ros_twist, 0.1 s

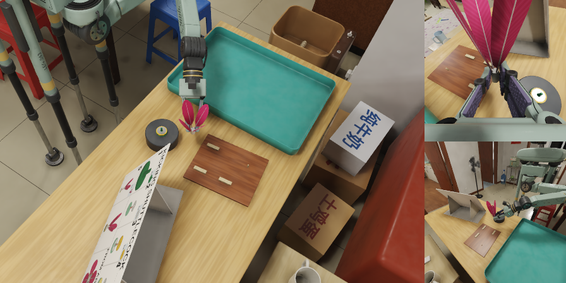R 680 -57 119, 47 -66 -58, -84 -54 -6, 16. Base. Camera 1041 -661 1115, -23 50 -84, 84 53 8

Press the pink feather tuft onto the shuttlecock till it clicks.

twist: {linear: {x: -0.149, y: -0.034, z: 0.003}, angular: {x: -0.39, y: -0.17, z: -0.43}}
gripper: {position: 0.000}
cmd_vel: {linear: {x: 0.000, y: 0.000}, angular: {z: 0.00}}
